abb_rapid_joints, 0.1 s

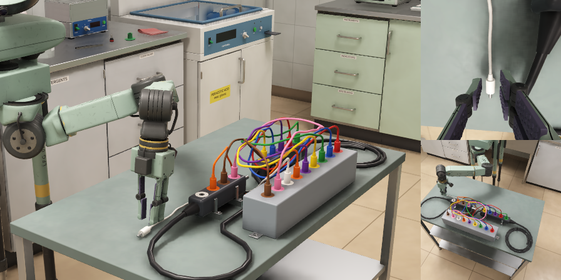R joints -42 107 78 92 68 95 -150, 742 -89 896, 1 -13 -99, 99 11 -1, 26. Torso joints 531. Base. Camera 1684 -1161 1576, -55 76 -33, 81 59 1
MoveAbsJ [-42.2,107.1,78.0,92.0,68.1,94.5,-150.3], vmax, fine, tool0;
g_MoveTo 26.4;
Set_torso [530.7];
Set_base [0.0,0.0,0.0];

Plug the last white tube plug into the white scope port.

MoveAbsJ [-42.7,105.8,79.6,93.9,69.6,92.6,-151.1], vmax, fine, tool0;
Set_base [0.0,0.1,0.0];
